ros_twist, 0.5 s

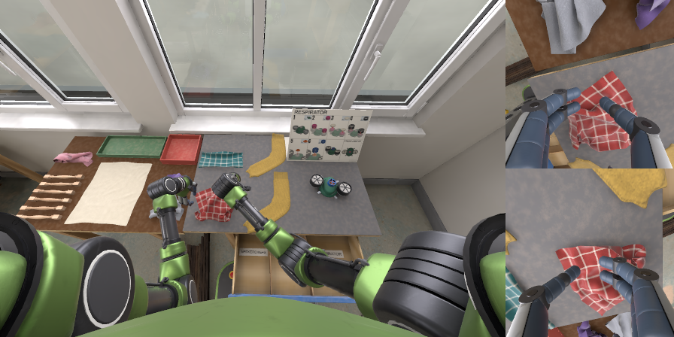R 472 96 844, 1 5 -100, -97 24 0, 27, tips 0 -22 145, 12 22 146, -12 21 146. L 453 295 845, -1 -2 -100, 94 -33 0, 27, tips 0 23 146, 12 -22 147, -12 -21 147. Base. Head 0 57. Camera 102 2 1651, 54 0 -84, 0 -100 0

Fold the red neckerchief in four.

right_twist: {linear: {x: 0.061, y: -0.015, z: -0.032}, angular: {x: -0.08, y: 0.04, z: 0.27}}
right_gripper: {position: 0.026}
right_thumb: {thumb_x: 0.000, thumb_y: 0.000, thumb_z: 0.000}
right_index: {index_x: 0.000, index_y: 0.000, index_z: 0.000}
right_middle: {middle_x: 0.000, middle_y: 0.000, middle_z: 0.000}
left_twist: {linear: {x: 0.040, y: -0.003, z: -0.012}, angular: {x: -0.04, y: 0.03, z: 0.52}}
left_gripper: {position: 0.027}
left_thumb: {thumb_x: 0.000, thumb_y: 0.000, thumb_z: 0.000}
left_index: {index_x: 0.000, index_y: 0.000, index_z: 0.000}
left_middle: {middle_x: 0.000, middle_y: 0.000, middle_z: 0.000}
cmd_vel: {linear: {x: 0.000, y: 0.000}, angular: {z: 0.000}}
head: {pan: 0.00, tilt: 0.00}
